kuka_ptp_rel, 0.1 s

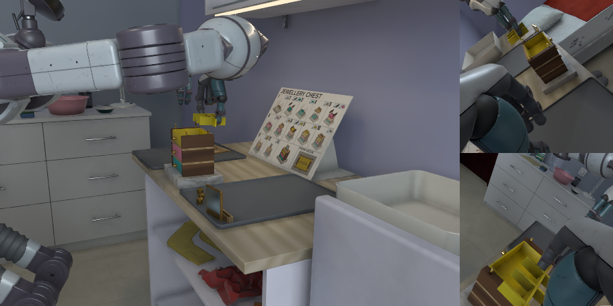R joints 132 35 -88 95 135 -75 -62, 655 18 216, -10 7 -99, -50 86 11, 40, tips 21 17 153, 21 99 154, 8 55 79. L joints 141 85 -93 108 125 -78 -53, 589 429 221, 0 0 -100, -23 97 0, 23, tips 22 -36 153, 34 -80 155, 9 -80 154. Torso joints 291. Base. Camera 529 -1208 388, 15 96 -23, 99 -15 0

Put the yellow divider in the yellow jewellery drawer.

R: PTP_REL {A1 0.06, A2 -0.50, A3 -0.29, A4 1.50, A5 -0.50, A6 1.81, A7 1.87}
R: GRIP(24.3)
